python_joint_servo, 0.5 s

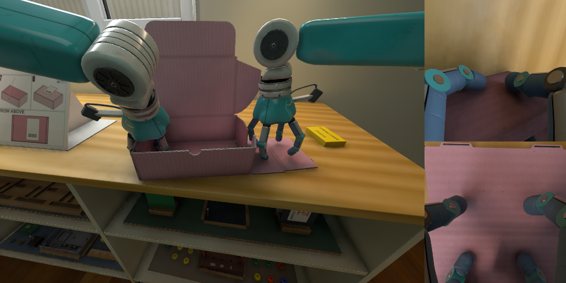R joints 69 32 -66 87 67 -97 -76, 487 -147 19, 1 -17 -99, -77 62 -12, 69, tips 0 -42 123, 41 0 123, 0 41 122, -40 0 122. L joints 76 39 -86 110 43 -87 -36, 494 141 29, 52 16 -84, 49 74 46, 18, tips 0 21 120, 20 0 119, 0 -10 117, -10 0 119. Torso joints 351. Base. Head 0 31. Camera 167 -1 224, 86 0 -51, 0 -100 0
right.servo_j([1.210, 0.565, -1.151, 1.518, 1.177, -1.701, -1.319])
right.gripper.move(0.069)
right.move_thumb(0.000, -0.042, 0.123)
right.move_index(0.041, 0.000, 0.123)
right.move_middle(0.000, 0.041, 0.122)
right.move_ring(-0.040, 0.000, 0.122)
left.servo_j([1.335, 0.679, -1.492, 1.914, 0.751, -1.513, -0.626])
left.gripper.move(0.018)
left.move_thumb(0.000, 0.021, 0.120)
left.move_index(0.020, 0.000, 0.119)
left.move_middle(0.000, -0.010, 0.117)
left.move_ring(-0.010, 0.000, 0.119)
torso.move(0.351)
base.move(0.000, 0.000, 0.000)
head.move(-0.002, 0.541)

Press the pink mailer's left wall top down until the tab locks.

right.servo_j([1.203, 0.551, -1.172, 1.497, 1.163, -1.697, -1.319])
right.gripper.move(0.071)
right.move_index(0.042, 0.000, 0.123)
right.move_middle(0.000, 0.043, 0.125)
right.move_ring(-0.045, 0.000, 0.125)
left.servo_j([1.328, 0.718, -1.491, 1.954, 0.737, -1.480, -0.641])
left.gripper.move(0.052)
left.move_thumb(0.000, 0.032, 0.123)
left.move_index(0.030, 0.000, 0.123)
left.move_middle(0.000, -0.034, 0.124)
left.move_ring(-0.029, 0.000, 0.124)
head.move(0.000, 0.540)
